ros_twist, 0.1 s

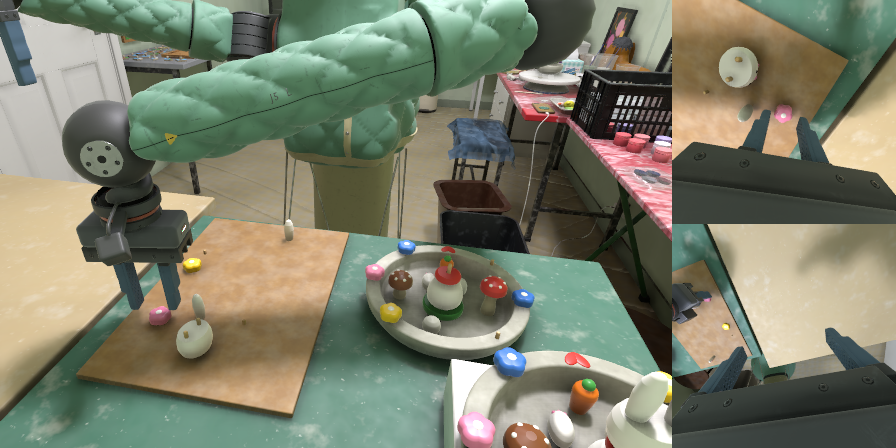R 755 -302 296, 0 0 -100, 0 -100 0, 110. L 843 -53 46, 0 0 -100, 25 -97 0, 38. Camera 1185 274 406, -83 -21 -51, -25 97 1

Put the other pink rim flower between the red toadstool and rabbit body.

right_twist: {linear: {x: 0.000, y: 0.000, z: 0.000}, angular: {x: 0.00, y: 0.00, z: 0.00}}
right_gripper: {position: 0.110}
left_twist: {linear: {x: -0.002, y: 0.003, z: -0.038}, angular: {x: 0.00, y: 0.00, z: 0.00}}
left_gripper: {position: 0.038}
